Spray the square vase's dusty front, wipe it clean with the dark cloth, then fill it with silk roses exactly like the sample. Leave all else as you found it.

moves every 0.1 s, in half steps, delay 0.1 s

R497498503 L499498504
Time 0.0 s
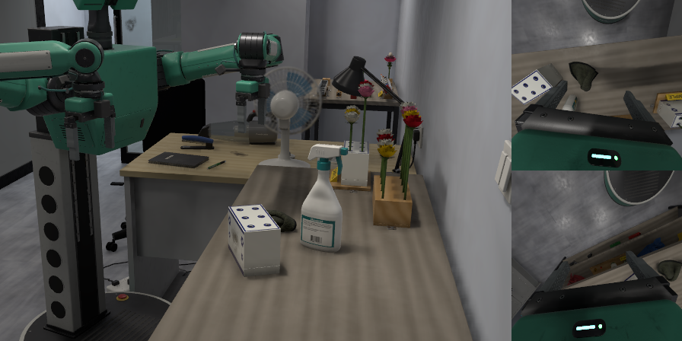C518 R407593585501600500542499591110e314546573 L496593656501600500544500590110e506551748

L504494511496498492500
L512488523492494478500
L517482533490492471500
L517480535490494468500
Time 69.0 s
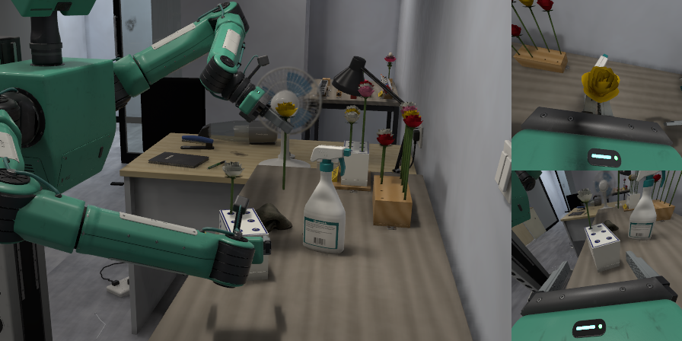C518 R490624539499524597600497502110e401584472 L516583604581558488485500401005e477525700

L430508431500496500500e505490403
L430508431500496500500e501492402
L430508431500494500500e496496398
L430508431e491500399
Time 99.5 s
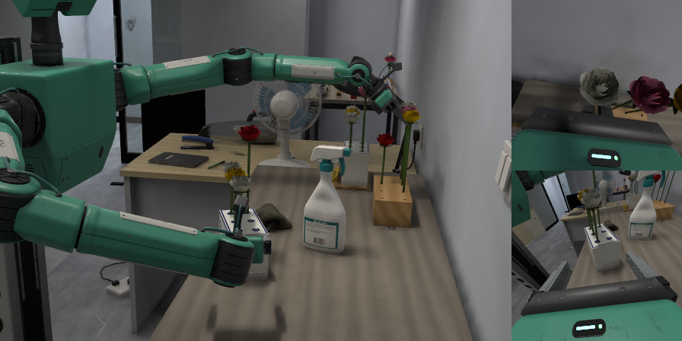C518 R490624539499524597600497502110e401584472 L615598696572568487483499401005e483560721

hold
hold
hold
hold
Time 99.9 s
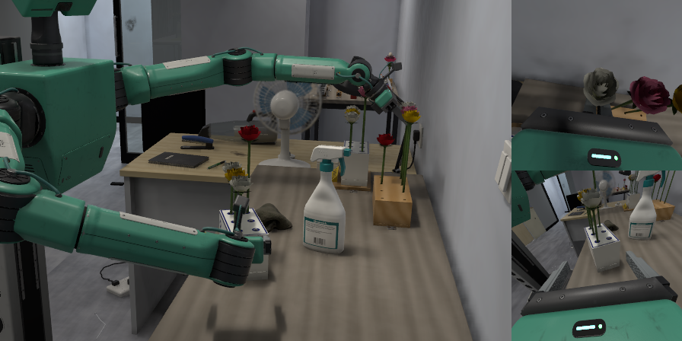C518 R490624539499524597600497502110e401584472 L615598696572568487483499401004e483560721

L497480503504500498508
L499458504
L497428503
L493410502503500500508
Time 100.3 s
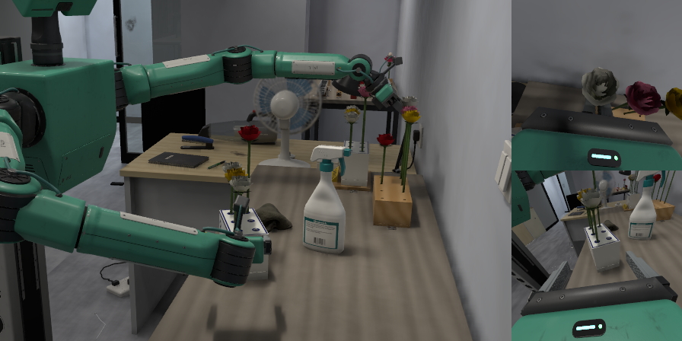C518 R490624540499524597600497502110e401584472 L615590697573568487483499401005e483557720

L477410502e490454497
L457420501500498500500
L432434501500498500500
L411452494500498500500
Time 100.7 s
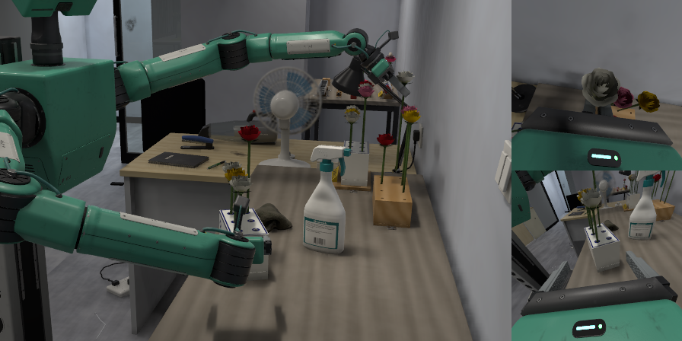C518 R490624539499524597600497502110e401584472 L607572697573567489484501401005e476546728

L407466480499498502500
L411474463499498502500
L421482442500496500500
L426490426
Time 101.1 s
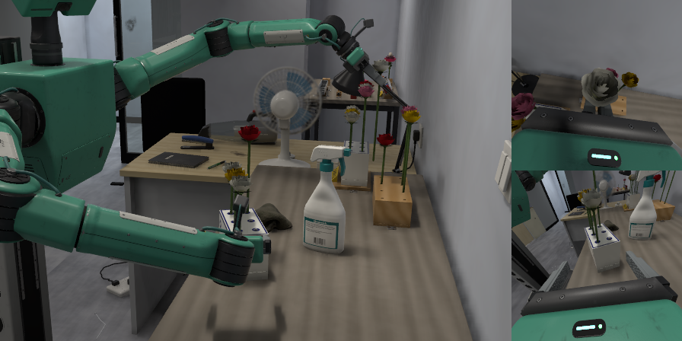C518 R490624540499524597600497502110e401584472 L588566690574567491487501401005e466539740

L427494419499498502500e490474497
L429494417499498502500e495470488
L429494417500496500500
L430496418
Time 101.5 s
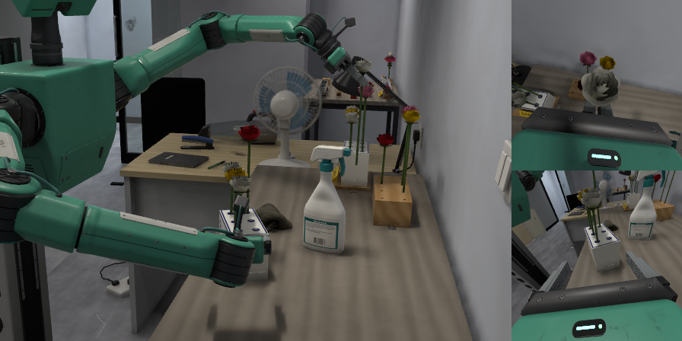C518 R490624539499524597600497502110e401584472 L570565669574566493490500401005e463533740

L431496417499498502500
L431494417499498502500e508470465
L430494418500496500500e508466460
L430494418e510468456
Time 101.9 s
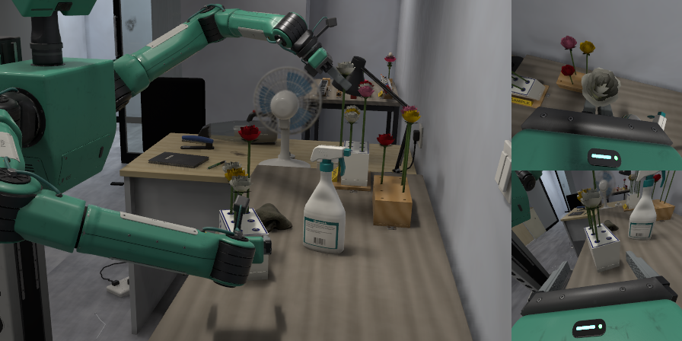C518 R490624539499524597600497502110e401584472 L555564651574567494492500400005e464527734

L430494418500498500500e511470452
L432494420500496500500e511470446
L432496420e510470441
L430494418500498500500e511468436
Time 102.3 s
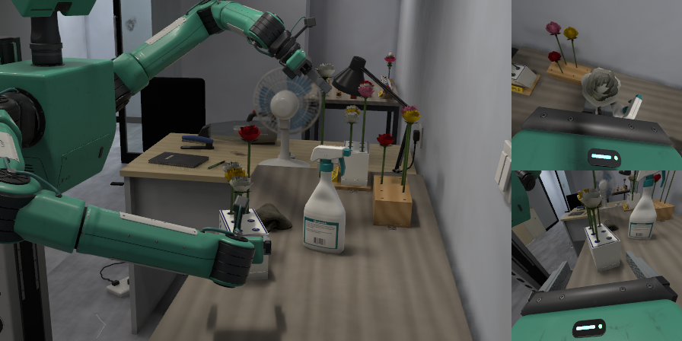C518 R490624539499524597600497502110e401584472 L540563632575566496494500400005e465519723

L430494421500496500500e509468432
L432496420e509470427
L432500420500498500500e507474423
L433500418500496500500e505476419
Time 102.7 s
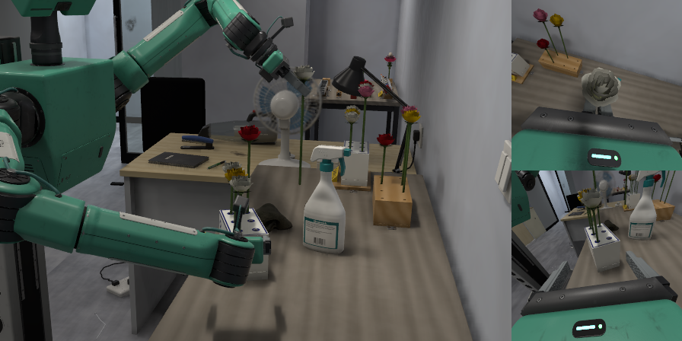C518 R490624539499524597600497502110e401584472 L525563614575566498497500400005e466512708

L434502419e504480414
L436504418500498500500e501482412
L436506418500496500500e499486408
L436510418e496490405
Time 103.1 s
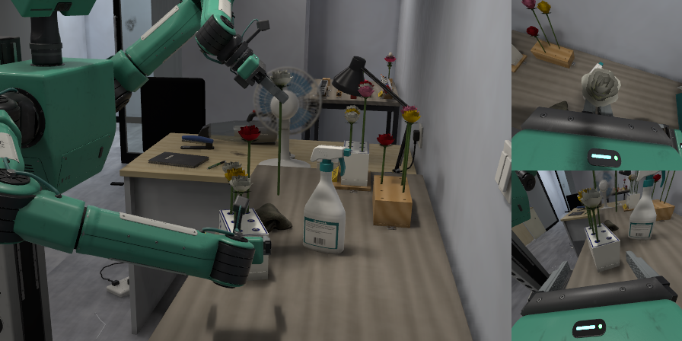C518 R490624539499524597600497502110e401584472 L512564597575566500499501400005e466507688

L436510418500498500500e493492406
L441510424498498499500e492498410
L460514451e496504439
L483516483
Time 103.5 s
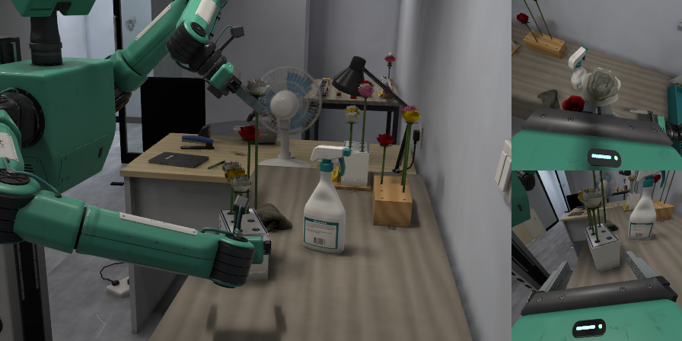C518 R490624539499524597600497502110e401584472 L500568581575566501501500400005e464506670

L496510502
hold
hold
hold
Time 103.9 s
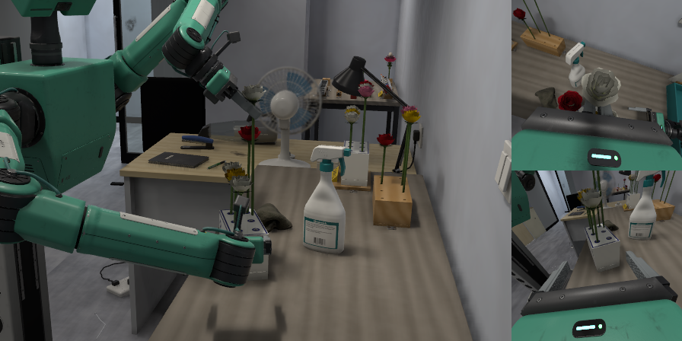C518 R490624539499524597600497502110e401584472 L500569581575566501501500400005e464506670

L499498502
L500498503500498500500
L497498503
L493500502500500500500
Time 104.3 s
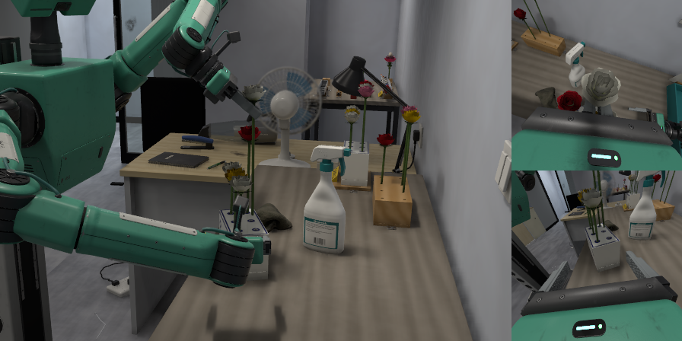C518 R490624539499524597600497502110e401584472 L500569580575566501502500400005e464506669

L492504501
L496510502
L497516503
L497520503
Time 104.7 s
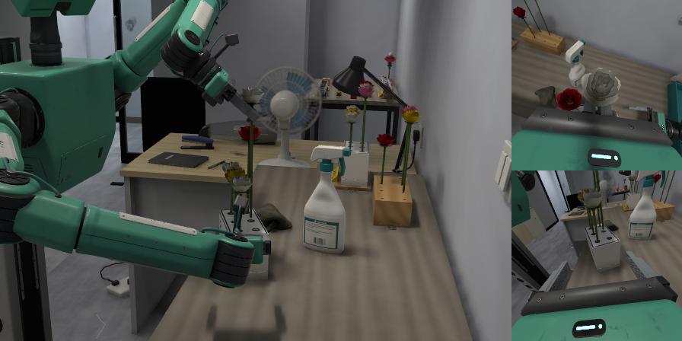C518 R490624539499524597600497502110e401584472 L499572580575566501501500400005e465507669

L499528504
L499538504
L499546502
L499550502
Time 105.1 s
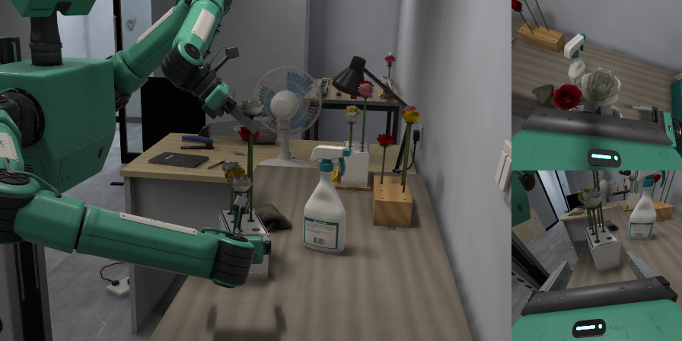C518 R490624539499524597600497502110e401584472 L499580580575566501501500400005e467510667

L497554503e513522482
L497554503e511522481
L497546503e513522482
L497534503
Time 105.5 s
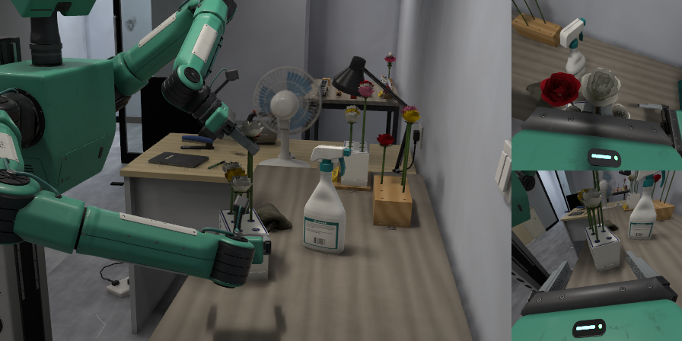C518 R490624539499524597600497502110e401584472 L499592580575566501501500400005e469515663

L499520504
hold
hold
hold
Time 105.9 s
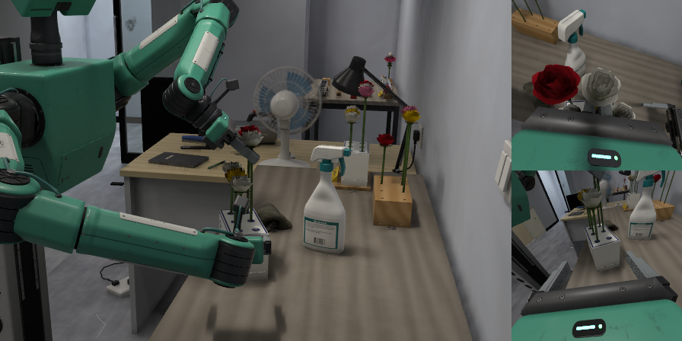C518 R490624539499524597600497502110e401584472 L500595580575566501501500400005e470516662

hold
L499498502500500500521
hold
hold
hold
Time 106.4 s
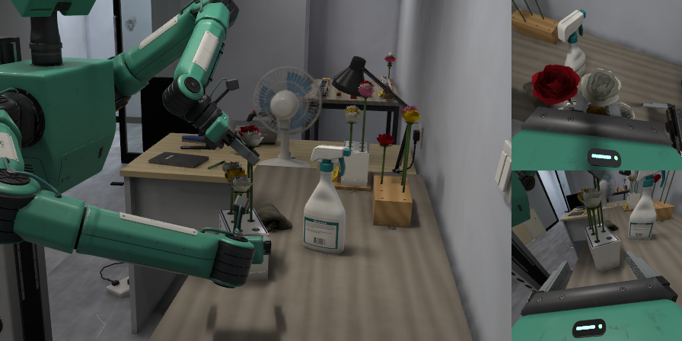C518 R490624539499524597600497502110e401584472 L500595580575566501501500400026e470516662

L497498503
L493494502
L483484502
L462466502
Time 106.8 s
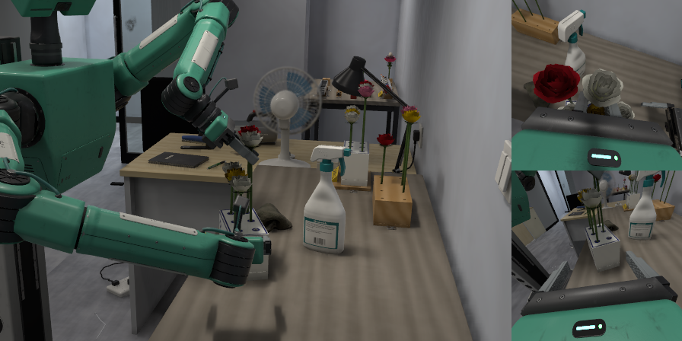C518 R490624539499524597600497502110e401584472 L498593580575566501501500400026e470515662

L442448504
L441434508
L452430517500502500500e472462521
L474424531e477464546
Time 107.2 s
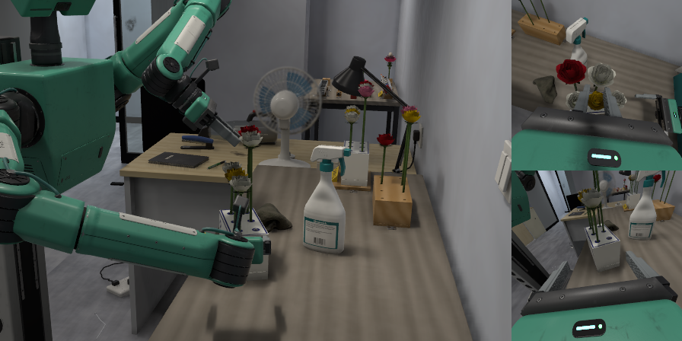C518 R490624539499524597600497502110e401584472 L486578582575566500500500400026e464507665

L497424547500504500500e486472569
L525446560499506502500e500488581
L549470567500506503500
L566490571502506501500
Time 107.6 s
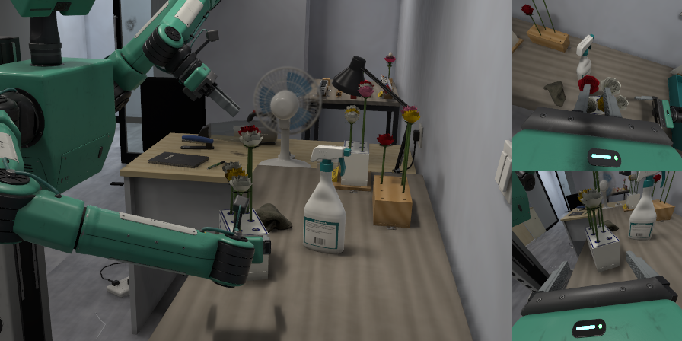C518 R490624539499524597600497502110e401584472 L491568594575567497496500400026e463504683

L572500573500506500500
L574504574500504500500e514530587
L574504574500504500500e509530583
L574504574500506500500e507534582
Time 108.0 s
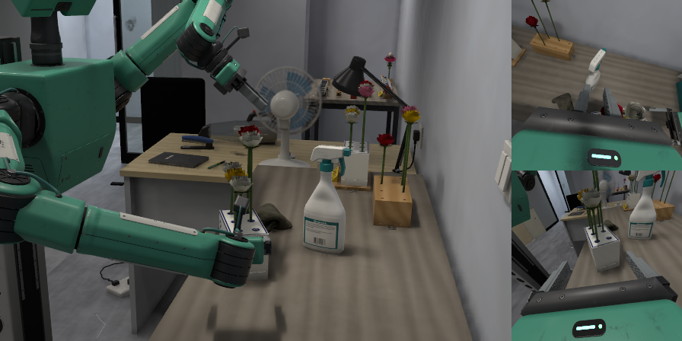C518 R490624539499524597600497502110e401584472 L508569609574567495492500400026e466510703

L574504574500506500500e504538579
L576504574498506499500e503540575
L575504573498506499500e499540570
L574504574500506500500e497538563
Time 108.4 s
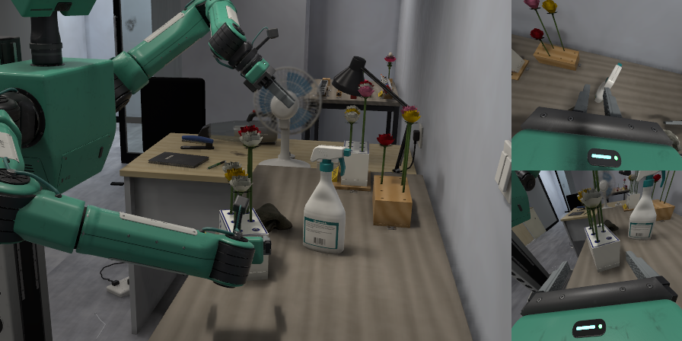C518 R490624539499524597600497502110e401584472 L527570627574567490487500401026e466518721

L572502573500506500500
L575502573500504500500
L575504573500504500500
L575504573500506500500e494532539
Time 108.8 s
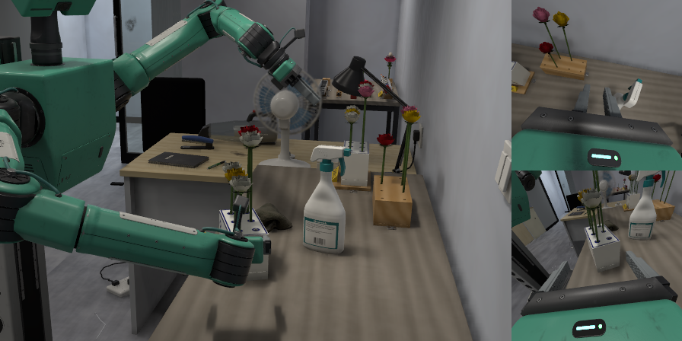C518 R490624539499524597600497502110e401584472 L542571641573567488484500401026e464527733

L574502574498506499500e493528533
L572502573500506497500e498530527
L573504571501506498500e502530520
L576506571500504500500e505528512
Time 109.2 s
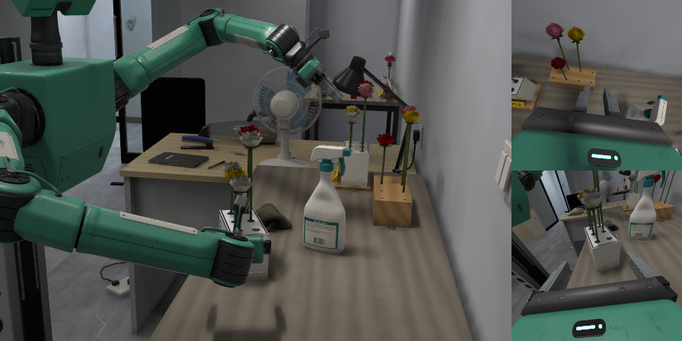C518 R490624540499524597600497502110e401584472 L560572658572567485479501402026e463533740

L575508570500504500500e509528508
L576512566500506500500e516530500
L577518561498506499500e520528491
L577524554500506497500
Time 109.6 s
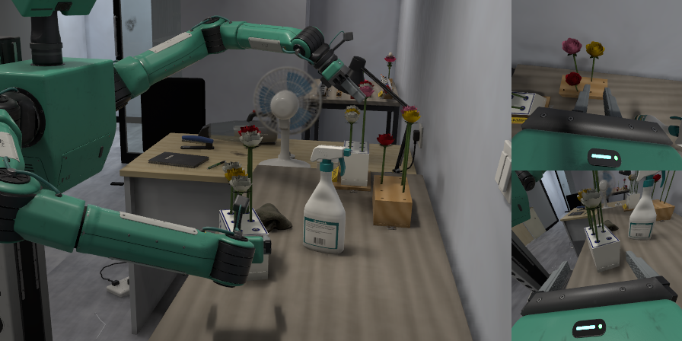C518 R490624540499524597600497502110e401584472 L577576672571568481475500403026e465539741

L580530548501506498500
L583538544500504500500
L580542538500504500500
L569542521
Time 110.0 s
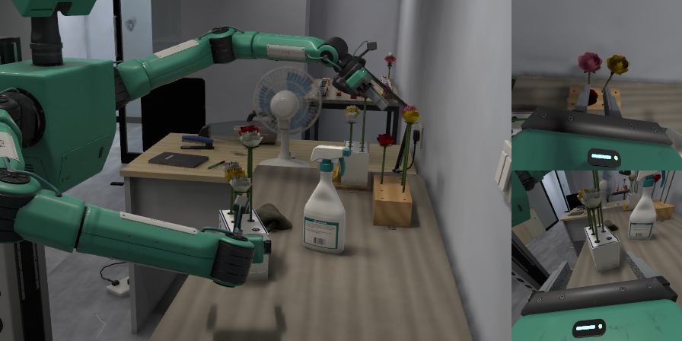C518 R490624540499525597600497502110e401584472 L596585682570568479471500404026e473548735

L559542505500502497500
L550542493
L543542486
L533532486
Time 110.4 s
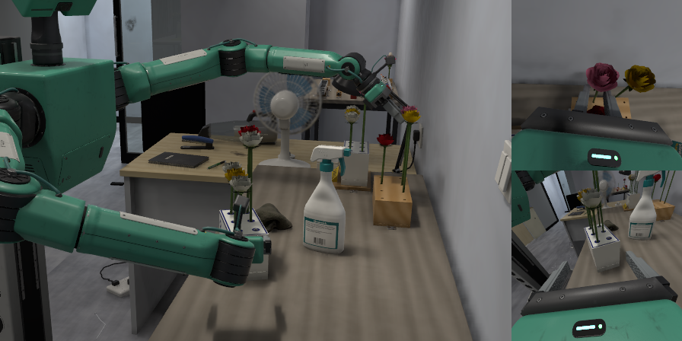C518 R490624540499525597600497502110e401584472 L609595682570568478470500405026e481556724

L522522489
L509508495
hold
hold
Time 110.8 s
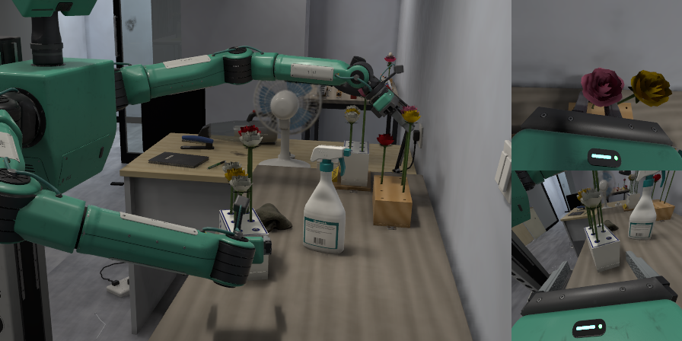C518 R490624539499524597600497502110e401584472 L612598680570568478470500405026e483559719

L496498502500500500474
L497498500
hold
hold
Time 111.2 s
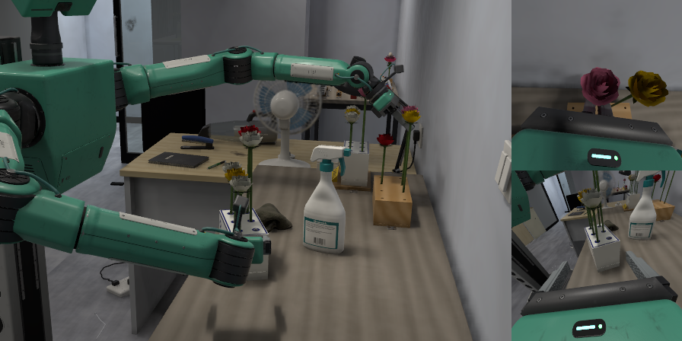C518 R490624539499524597600497502110e401584472 L612598680570568477470499405005e483559719

hold
hold
hold
L497482503504500498508
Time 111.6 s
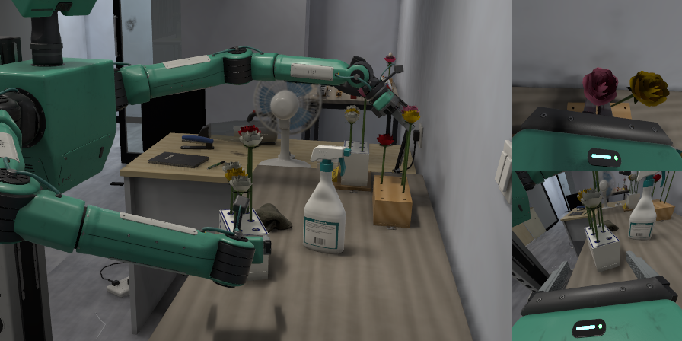C518 R490624539499524597600497502110e401584472 L612598680570568477470498405004e483559719

L497462503
L497434503
L495414503503500500508
L485414496503498500500
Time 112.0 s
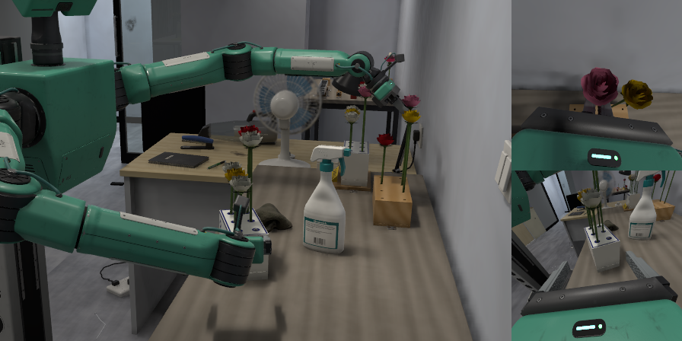C518 R490624540499524597600497502110e401584472 L612585681570568477469499405006e483554718

L473428483
L450450463503496500500e482452516
L430470447500494500500e473450529
L418478439e471454528
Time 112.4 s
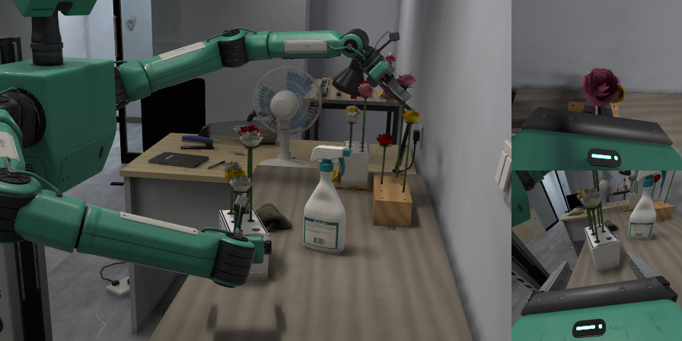C518 R490624540499524597600497502110e401584472 L602574673571567481473501404005e478543723

L416480438499496502500
L419480438499494502500
L421480439499494502500
L419480438499494502500
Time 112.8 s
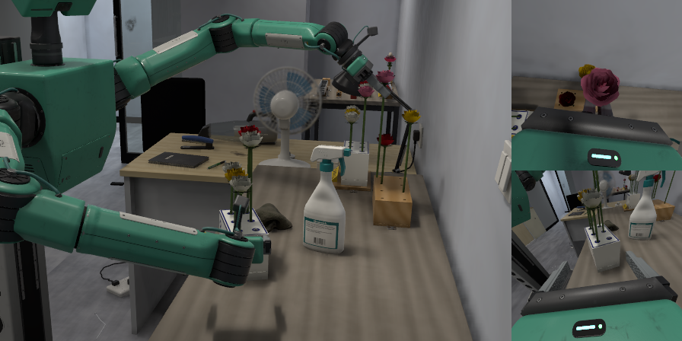C518 R490624539499524597600497502110e401584472 L582569657572567484477500403005e472534727

L419480438500494500500
L421480439500496500500
L421478439500496500500e490464481
L421478439500494500500e489462475
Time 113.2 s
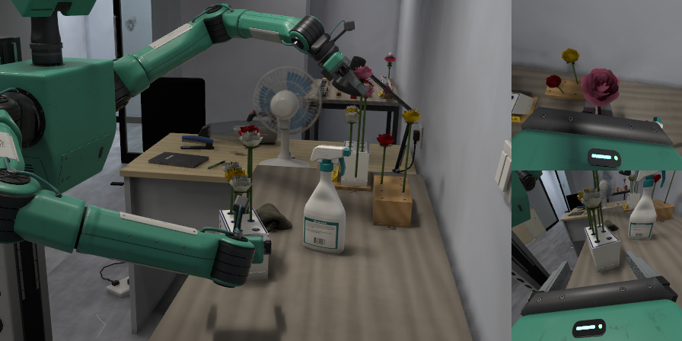C518 R490624539499524597600497502110e401584472 L567565645573567486481500402005e468526726

L421480439500494500500e493466471
L419482441500494503500e494468469
L419484441500494503500e494466466
L418490442500494500500e494468464
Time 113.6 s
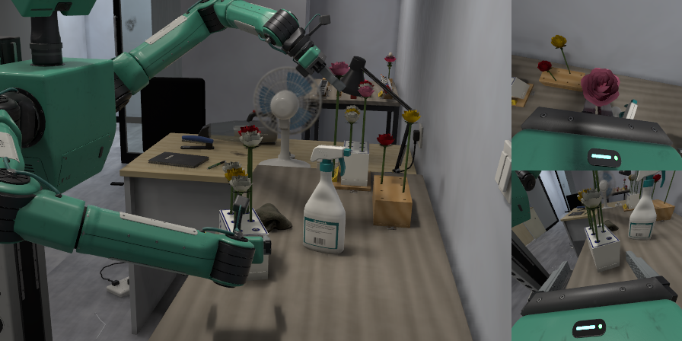C518 R490624539499524597600497502110e401584472 L549561632573567490486500401005e465517720

L418496442500494500500e495470459
L421502439500496500500e498472452
L427504434500496500500e502474442
L435506428500494500500e503476427
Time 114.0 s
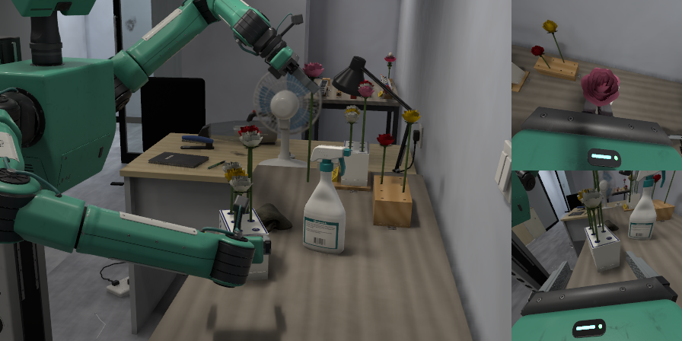C518 R490624539499524597600497502110e401584472 L532562618574567493490501401005e464510710

L444506420500494500500e505480416
L448508415500494500500e506484409
L451506415500494500500e503486406
L450506417500496500500e500490406
